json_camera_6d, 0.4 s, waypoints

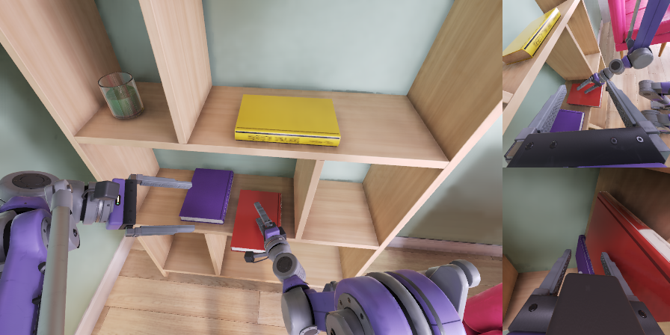R 24 154 818, -30 -46 84, 10 86 50, 58. L -132 78 496, 80 12 58, 16 90 -41, 80. Head 6 46. Camera 1292, 0 -69 -72
{"right": {"position": [0.024, 0.154, 0.818], "rotation": [0.948, -0.234, 0.218, 0.096, 0.859, 0.504], "gripper": 0.058}, "left": {"position": [-0.132, 0.078, 0.496], "rotation": [0.576, -0.421, -0.701, 0.161, 0.899, -0.408], "gripper": 0.080}, "head": [0.101, 0.808]}

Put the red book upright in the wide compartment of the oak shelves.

{"right": {"position": [0.021, 0.178, 0.801], "rotation": [0.944, -0.236, 0.230, 0.099, 0.869, 0.485], "gripper": 0.064}, "left": {"position": [-0.132, 0.078, 0.497], "rotation": [0.576, -0.422, -0.700, 0.161, 0.898, -0.409], "gripper": 0.080}, "head": [0.101, 0.808]}
